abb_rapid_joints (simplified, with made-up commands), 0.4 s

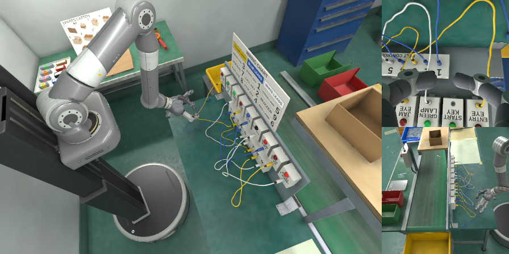R joints -14 63 7 132 54 -75 -67, 543 55 910, 72 -21 -66, 27 96 -1, 21, tips 0 -24 158, 30 125 157, 0 21 160, -30 125 157. Torso joints 952. Base. Camera 286 -576 1781, 17 53 -83, 87 -48 -13
MoveAbsJ [-14.4,62.6,6.5,131.6,53.7,-75.1,-66.6], v10, fine, tool0;
g_MoveTo 21.5;
Set_thumb [0.0,-23.5,157.9];
Set_index [30.3,124.8,156.7];
Set_middle [0.0,21.2,160.2];
Set_ring [-30.3,124.6,156.9];
Set_torso [952.0];
Set_base [0.0,0.0,0.0];

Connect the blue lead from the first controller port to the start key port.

MoveAbsJ [-16.2,62.4,10.3,128.2,46.7,-71.9,-70.3], v300, fine, tool0;
g_MoveTo 33.8;
Set_thumb [0.0,-29.8,157.9];
Set_index [30.3,125.1,156.4];
Set_middle [0.0,28.0,160.1];
Set_ring [-30.3,124.6,157.4];
